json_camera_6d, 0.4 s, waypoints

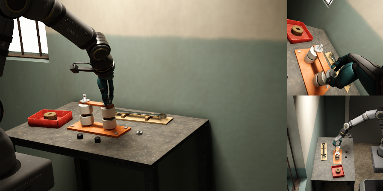R -114 14 1437, 7 96 27, 15 -28 95, 26, tips 13 20 104, 20 59 105, 6 59 105. Base. Camera 1319, -6 -96 -28
{"arm": {"position": [-0.114, 0.014, 1.437], "rotation": [-0.986, 0.020, 0.167, 0.155, -0.277, 0.948], "gripper": 0.026, "thumb": [0.013, 0.020, 0.104], "index": [0.020, 0.059, 0.105], "middle": [0.006, 0.059, 0.105]}, "base": [0.000, 0.000, 0.000]}

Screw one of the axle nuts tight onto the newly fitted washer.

{"arm": {"position": [-0.113, 0.013, 1.437], "rotation": [-0.664, 0.256, -0.703, -0.745, -0.139, 0.653], "gripper": 0.026, "thumb": [0.013, 0.020, 0.104], "index": [0.020, 0.059, 0.105], "middle": [0.006, 0.059, 0.105]}, "base": [0.000, 0.000, 0.000]}
